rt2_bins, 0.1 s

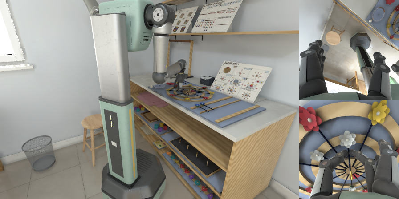R 471 -195 852, 8 8 -99, 78 62 11, 0, tips 0 -11 145, 23 78 145, 0 7 147, -23 78 145. L 410 331 1314, 0 0 -100, 0 -100 0, 126, tips 0 76 145, 23 -74 147, 0 -74 147, -23 -74 147. Base. Camera -786 -691 1308, 78 50 -38, 54 -84 -2

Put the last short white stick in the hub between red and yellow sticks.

0 128 129 125 128 128 129 255 128 128 128 128 128 128 128 128 128 128 128 128 128 128 128 128 128 128 0 128 128 128 128 128 128 128 128 128 128 128 128 128 128 128
